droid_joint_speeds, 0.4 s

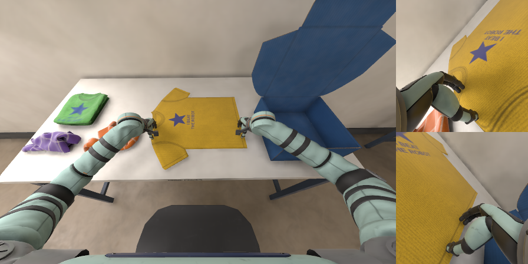R joints 37 48 -40 106 51 -84 77, 520 -215 22, 0 0 -100, 100 1 0, 52, tips 13 7 104, 18 71 106, 3 72 105. L joints 29 40 -28 107 49 -90 69, 514 222 21, 0 0 -100, -100 -1 0, 53, tips 13 -6 105, 18 -71 106, 3 -72 105. Torso joints 248. Base. Head 0 48. Camera 133 0 563, 57 0 -82, 0 -100 0

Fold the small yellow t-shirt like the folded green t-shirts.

[-0.02, -0.02, -0.02, -0.04, -0.05, 0.05, -0.02, 0.35, 0.000, 0.000, 0.000, 0.000, 0.000, 0.000, 0.000, 0.000, 0.000, -0.02, -0.01, -0.02, -0.04, -0.05, 0.06, -0.03, 0.38, 0.000, -0.008, 0.000, 0.000, 0.005, 0.000, 0.000, 0.006, 0.000, 0.000, 0.000, 0.000, 0.000, 0.00, 0.00]
